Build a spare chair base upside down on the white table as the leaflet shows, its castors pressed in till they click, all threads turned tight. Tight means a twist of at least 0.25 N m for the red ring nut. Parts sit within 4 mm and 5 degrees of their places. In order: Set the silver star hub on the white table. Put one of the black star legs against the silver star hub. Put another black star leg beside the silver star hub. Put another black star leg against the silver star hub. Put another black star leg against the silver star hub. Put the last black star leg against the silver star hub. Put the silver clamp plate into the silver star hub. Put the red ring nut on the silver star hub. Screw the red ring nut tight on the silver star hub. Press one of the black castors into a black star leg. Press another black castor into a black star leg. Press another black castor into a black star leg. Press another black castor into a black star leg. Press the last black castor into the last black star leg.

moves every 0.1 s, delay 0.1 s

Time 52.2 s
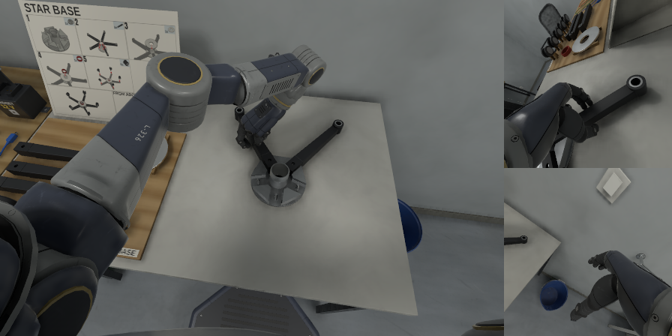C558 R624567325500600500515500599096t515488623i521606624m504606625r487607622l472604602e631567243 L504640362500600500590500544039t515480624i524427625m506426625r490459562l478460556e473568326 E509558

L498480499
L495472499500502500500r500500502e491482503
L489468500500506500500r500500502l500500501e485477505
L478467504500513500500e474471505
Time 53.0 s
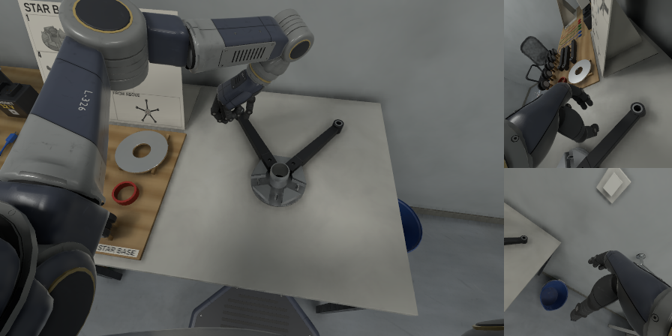C558 R624567325500600500515500599096t515488623i521606624m504606625r487607622l472604602e631567243 L487618365500600500600500503039t515480624i524427625m506426625r490460566l479462559e450547328 E509558

L464492506500530500500e458479492
L464495506500530500500e457482489
L464497506500530500500e455484485
L463498506500530500500e457486482
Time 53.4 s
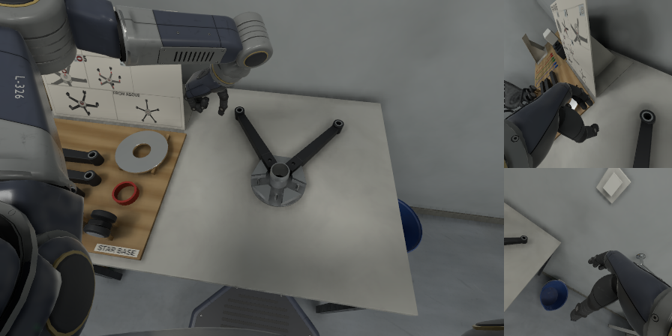C558 R624567325500600500515500599096t515488623i521606624m504606625r487607622l472604602e631568243 L473616367500600500593500463039t515480624i524427625m506426625r490460566l479462559e435540325 E509558

L463499506500529500500e452495478
L463499506500530500500e446511475
L463500506500530500500e444524471
L463500506500530500500e446529465
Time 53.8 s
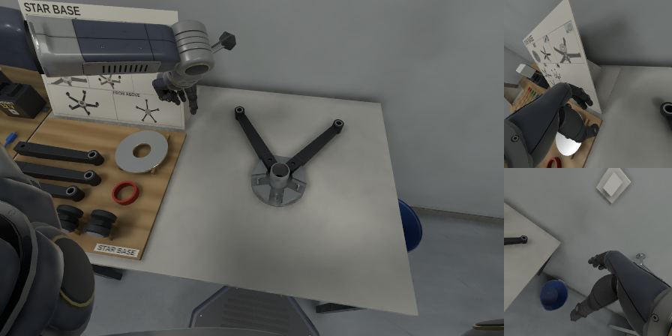C558 R624567325500600500515500599096t515488623i521606624m504606625r487607622l472604602e631568243 L457615370500600499566500425039t515480624i524427625m506426625r490460566l479462559e413539315 E509558

L463500507500530500500e454519461
L463499507501530500500
L464500506500530499500
L465501505500530499500
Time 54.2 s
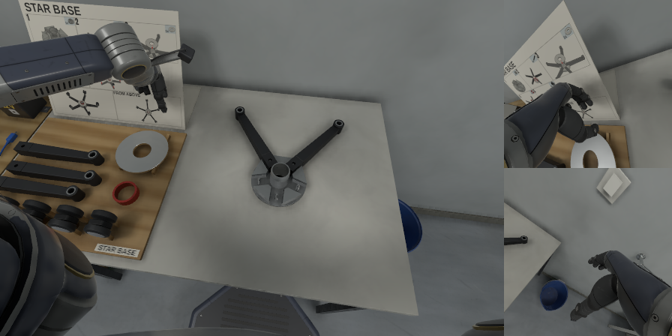C558 R625567325500600500515500599096t515488623i521606624m504606625r487607622l472604602e631567243 L442615373499600499526500403039t515480624i524427625m506426625r490460566l479462559e393547298 E509558

L465501506500529500500
L465501506500527500500
L465501507501525500500e491518484
L464504506501523500500e494523489
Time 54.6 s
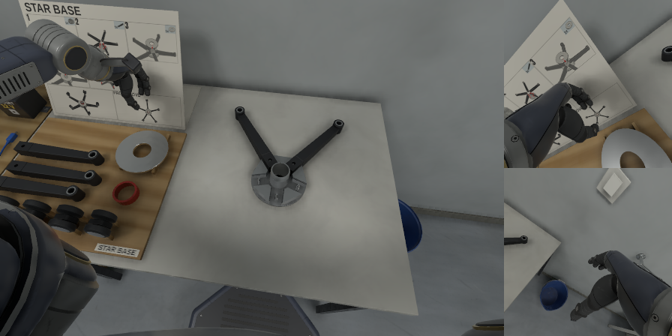C558 R625567326500600500515500599096t515488623i521606624m504606625r487607622l472604602e631567243 L426616376500600499484499401039t515480624i524427625m506426625r490460566l479462559e384552284 E509558

L463506506501519500500e497525495
L467510505500512500500
L476512503500506500500
L487510502500503501500
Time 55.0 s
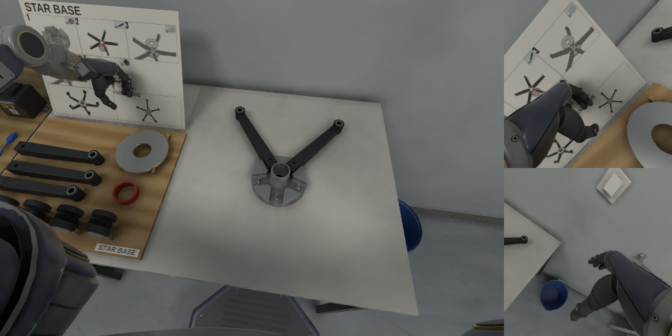C558 R625567326500600500515500599096t515488623i521606624m504606625r487607622l472604602e632568243 L411619379500600500461500408039t515480624i524427625m506426625r490460566l479462559e383562280 E509558

L495505500
hold
hold
hold
hold
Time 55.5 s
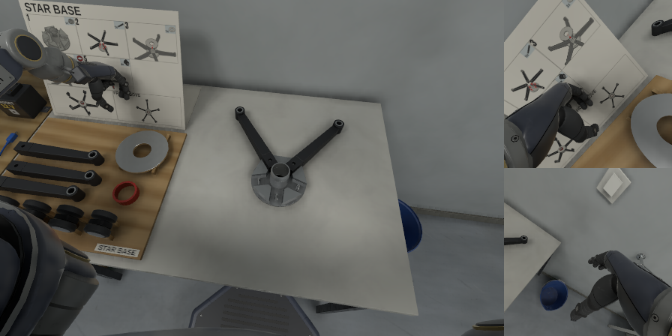C558 R625567325500600500515500599096t515488623i521606624m504606625r487607622l472604602e631567243 L409622380500600500460499408039t515480624i524427625m506426625r490460566l479462559e383564281 E509558

hold
L501499500
hold
L500499499
Lm500500501
B500500501
B500500510
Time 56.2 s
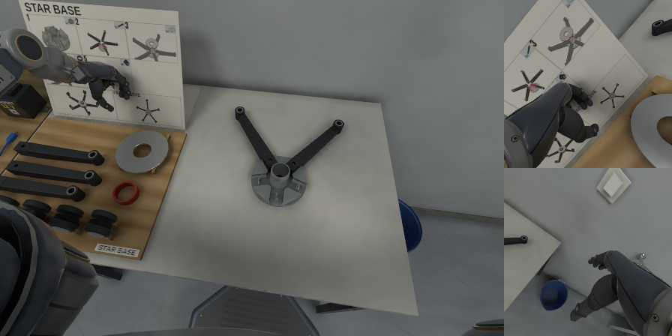C558 R625567325500600500515500599096t515488623i521606624m504606625r487607622l472604602e631567243 L409622380499600500460499408039t515480624i524427625m506426625r490460566l479462559e383564281 E509558

B500500527
B500499543
B499499555
B499500560
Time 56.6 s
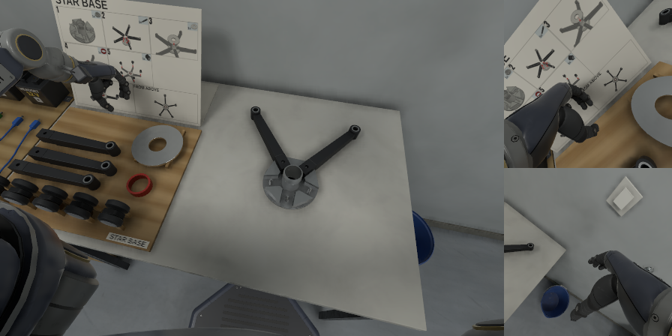C558 R625567325500600500515500599096t515488623i521606624m504606625r487607622l472604602e632568240 L409622380499600500460499408038t515480624i524427625m506427626r490460566l479462559e384564283 E509558

B500500558
B500499550
B500499536
B500500518
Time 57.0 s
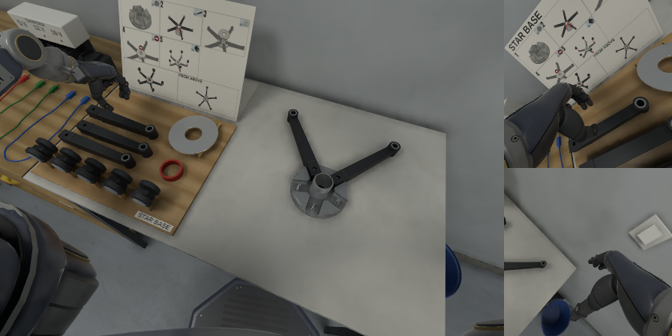C558 R625567325501600500515500599096t515488623i521606624m504606625r487607622l472604602e632567241 L409622380500600500460499408038t515480624i524427625m506427626r490460566l479462559e384564282 E509558

hold
hold
hold
hold
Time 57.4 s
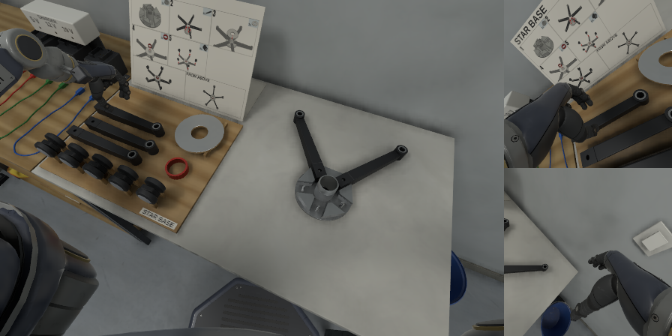C558 R625567325500600500515500599096t515488623i521606624m504606625r487607622l472604602e631567243 L409622380500600500460499408038t515480624i524427625m506427626r490460566l479462559e383564281 E509558

L500504499
L500510499
L499515499
L499517499
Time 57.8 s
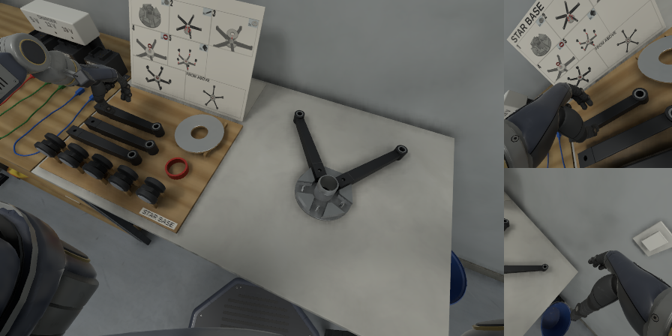C558 R625567325500600500515500599096t515488623i521606624m504606625r487607622l472604602e631567243 L409625380500600500460499408038t515480624i524427625m506427626r490460566l479462559e383566281 E509558

L499517499
L500517499
L500515499
L500512499e501504500
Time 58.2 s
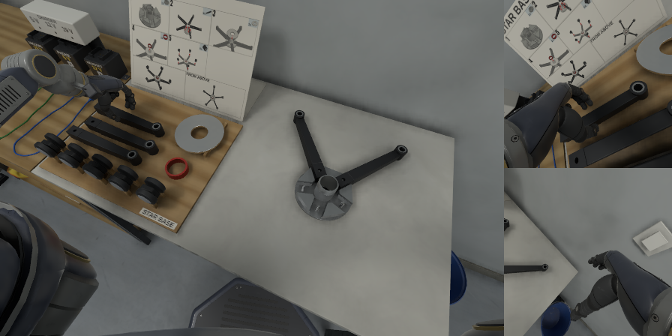C558 R625567325500600500515500599096t515488623i521606624m504606625r487607622l472604602e632567243 L409633380500600499460499408038t515480624i524427625m506427626r490460566l479462559e384571281 E509558

L500509499501500499500
L500507499
L500504499500500500500
hold
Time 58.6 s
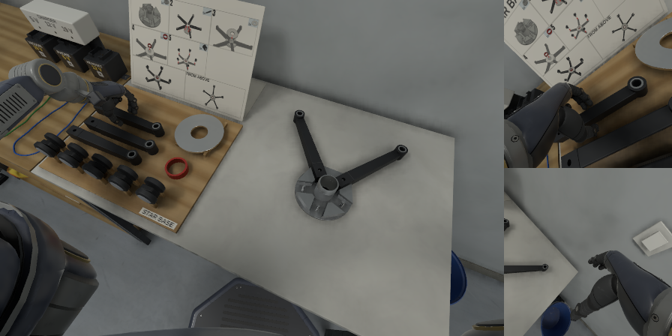C558 R625566325500600500515500599096t515488623i521606624m504606625r487607622l472604602e632567243 L409636380500600500460500408038t515480624i524427625m506427626r490460566l479462559e384573281 E509558

hold
Lt500496500i500504500m500505499
Lt500489500i500512500m500513499
Lt500489500i500512500m500513500
Lt500490500i500506500m500505500
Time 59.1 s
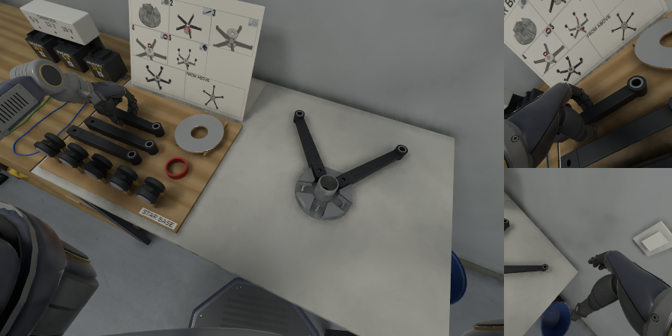C558 R625566325500600500515500599096t515488623i521606624m504606625r487607622l472604602e631567243 L409637380500600500460500409030t515476624i524431626m506432625r490460566l479462559e384573281 E509558

Lt500500499
Lt501485495i498508497m500507496r500500499l500499499
Lt503470488i497516494m499515493r500500497l501499498
Lt505460482i497521492m499520490l501499497
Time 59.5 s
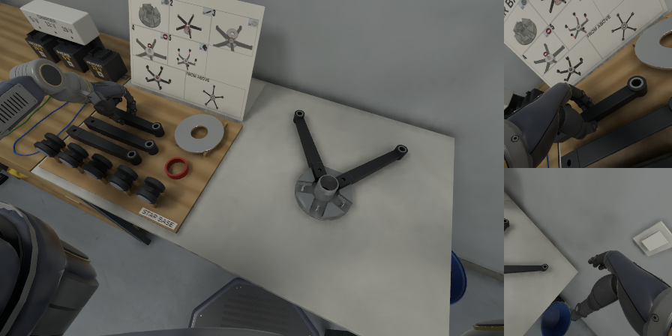C558 R625566325500600500515500599096t515488623i521606624m504606625r487607622l472604602e631567243 L409637380500600500460500409022t515473624i524436626m506436625r490460566l479461559e384573281 E509558

Lt505462482i497520492r500500497
Lt505461482i497521492m499520491r500500497l501500498
Lr500500497l500500498
Lr500500497l500500498
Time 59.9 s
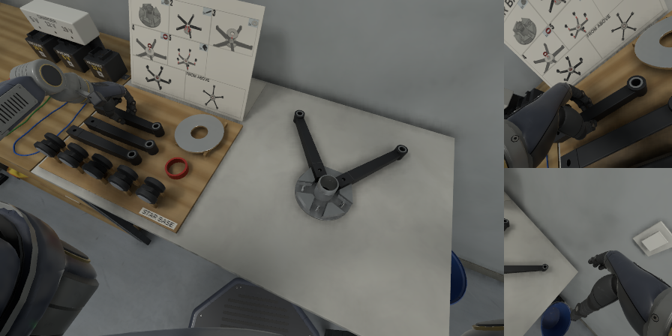C558 R625566325500600500515500599096t515488623i521606624m504606625r487607622l472604602e632567243 L409637380500600500460500409019t515471624i523437625m504437625r490460562l479460556e384573281 E509558

hold
L499498499r500499497l500499498
L499491499
L501483499
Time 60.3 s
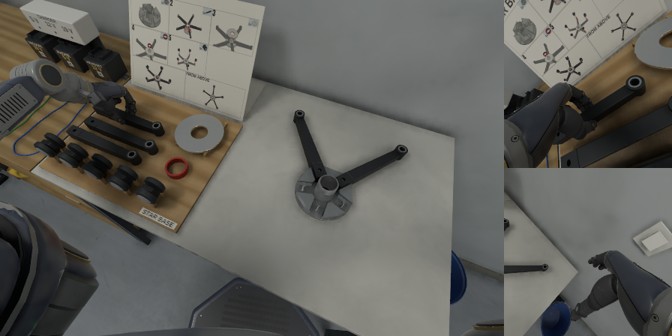C558 R625566325500600500515500599096t515488623i521606624m504606625r487607622l472604602e631567243 L409637380500600500459500409019t515472624i523437625m503438625r490460559l479460554e384573281 E509558

L505476497r500499498l500499498
L509472495e497482499
L520471492e497479499
L532474489500501500500t504461481r499499499e498479500
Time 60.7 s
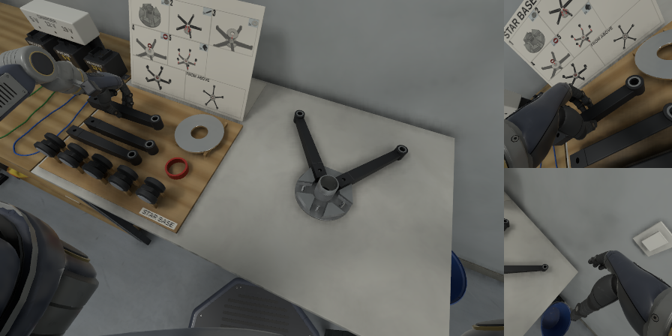C558 R625567325500600500515500599096t515488623i521606624m504606625r487607622l472604602e632567243 L411627379500600500460500409019t515472624i523437625m503438625r490458557l478459551e383568280 E509558

L543480488500502500500e500480503
L551485487500502500500e503482509
L558491487500503500500e506485515
L561494487500504499500e510485521
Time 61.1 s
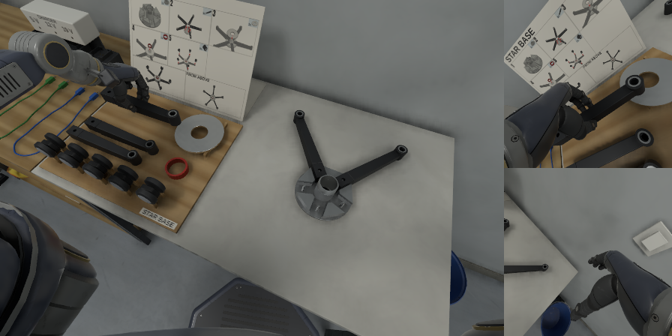C558 R625567325500600500515500599096t515488623i521606624m504606625r487607622l472604602e632567243 L429619374500600500458500409019t515472624i523437626m503438625r490458556l478459551e383559281 E509558

L563497487500504499500
L563498487500504500500
L562498486500504500500e520493532
L561499484500504499500e524493533
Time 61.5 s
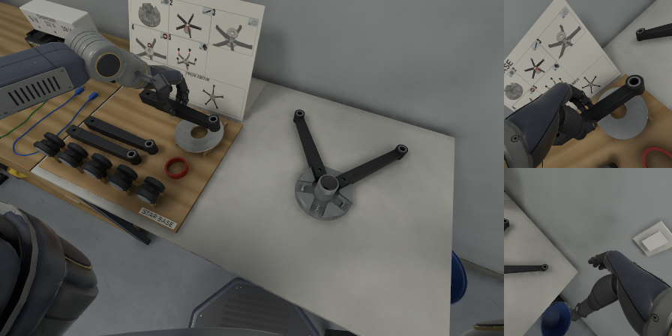C558 R624566325500600500515500599096t515488623i521606624m504606625r487607622l472604602e631567243 L460617368500600500451500413019t515471624i523437626m503438625r490458556l478459551e390552295 E509558

L560499482500504499500t503461482m502519490r500499500e527496533
L559499481500504500500e528499532
L557499478500504500500e531500531
L556499475500504499500e533502529
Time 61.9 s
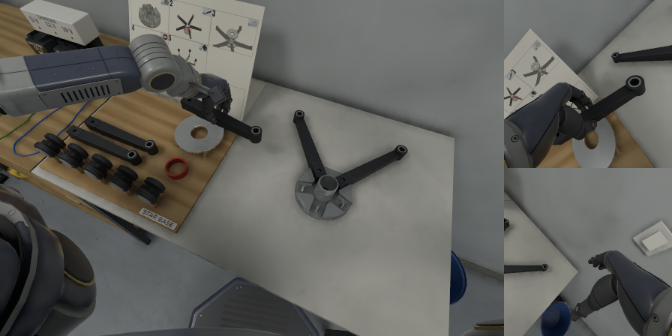C558 R625567325500600500515500599096t515488623i521606624m504606625r487607622l472604602e631567243 L484617362500600500447500415019t514472624i523437626m503437625r490457556l478459551e399551306 E509558

L554498472500504499500e535503527
L553498469500504500500e539502526
L551499466500504500500e543503524
L550499463500504500500t503462482e544502521
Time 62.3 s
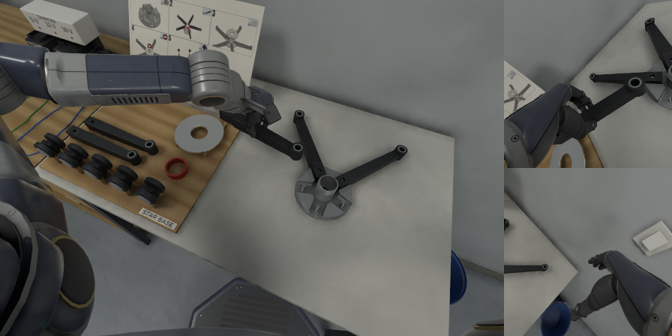C558 R624567325500600500515500599096t515488623i521606624m504606625r487607622l472604602e631567243 L508617350500600500442500419019t514472624i523437625m504437625r490457556l478459551e415552319 E509558

L548499461500504500500e549502518
L547499459500504500500e551504515
L546499457500504499500e552503511
L545499455500504499500e557504506
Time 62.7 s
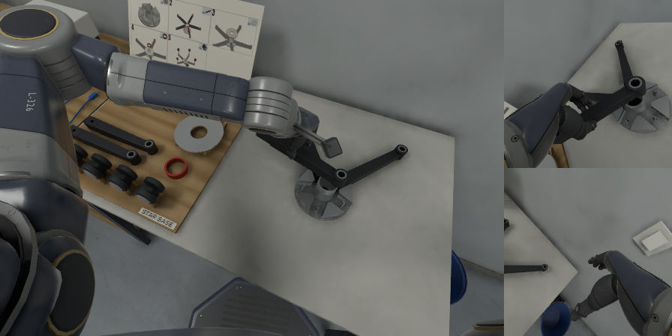C558 R624566325500600500515500599096t515488623i521606624m504606625r487607622l472604602e631567243 L531617334500600500437500423019t514472624i523437625m504437625r490457556l478459551e437553327 E509558

L545500455500504500500e558505502
L545500456500504500500e558504497
L543501458500503500500e556504492
L541503461500502499500e554505487
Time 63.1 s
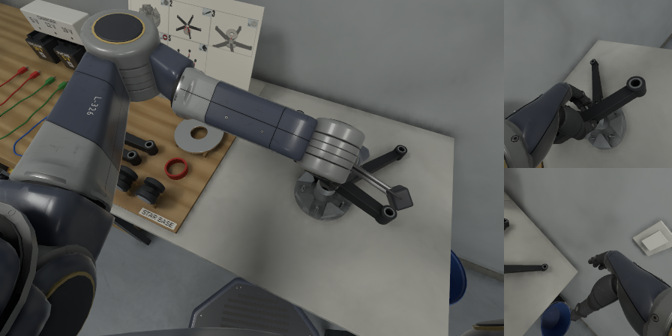C558 R624567325500600500515500599096t515488623i521606624m504606625r487607622l472604602e631567243 L551618315500600500432500427019t514472624i523437625m504437625r490457556l478459551e462555328 E509558

L538506467500502499500
L532510474
L521517483
L510522492e515513492
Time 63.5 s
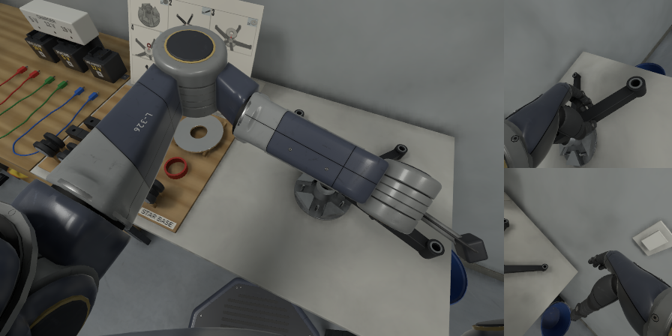C558 R624566326500600500515500599096t515488623i521606624m504606625r487607622l472604602e631567244 L569620300500600500430500428019t514472624i523437625m504437625r490457556l478459551e483558323 E509558

L503521497e507509496
L499517499
L499510500
L499502500
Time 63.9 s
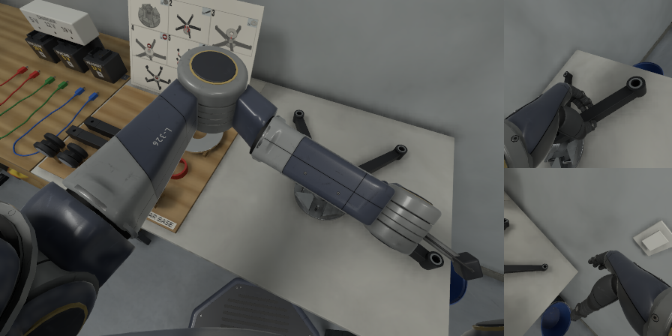C558 R624567326500600500515500599096t515488623i521606624m504606625r487607622l472604602e631567243 L572630298500600500430500428019t514472624i523438625m504437625r490457556l478459551e487563321 E509558

hold
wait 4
L498498499
hold
hold
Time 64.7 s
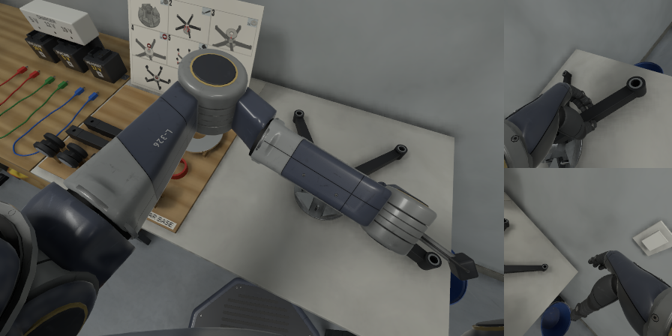C558 R624566326500600500515500599096t515488623i521606624m504606625r487607622l472604602e631567243 L572631298500600500430500428019t514472624i523438625m504437625r490457556l478459551e487563321 E509558

L499499500
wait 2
L500500498
L501501498500501500500t502462482i497521491
L500502499
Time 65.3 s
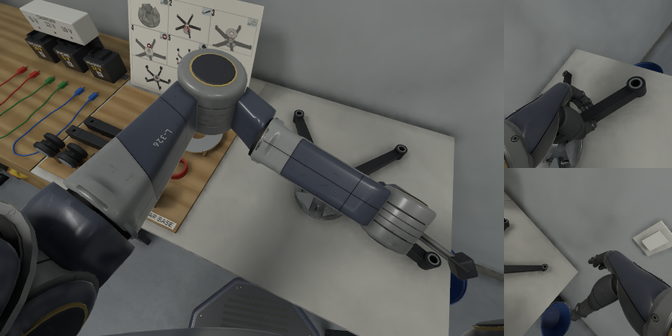C558 R624566326500600500515500599096t515488623i521606624m504606625r487607622l472604602e631567243 L572631298500600500430500428019t514472624i523438625m504437625r490457556l478459551e487563321 E509558

L499503499
L499505499
L499507499
L499508499
